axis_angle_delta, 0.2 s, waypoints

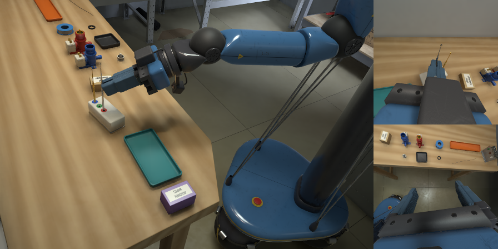R 640 50 248, 41 34 -85, 87 -42 25, 94. L 521 537 101, 73 53 -42, 59 -81 0, 3. Camera 217 988 514, 19 -71 -68, -92 -38 13

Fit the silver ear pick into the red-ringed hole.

right position: 0.0 0.0 0.0
left position: 0.0 0.0 -0.3; gripper: 0.0
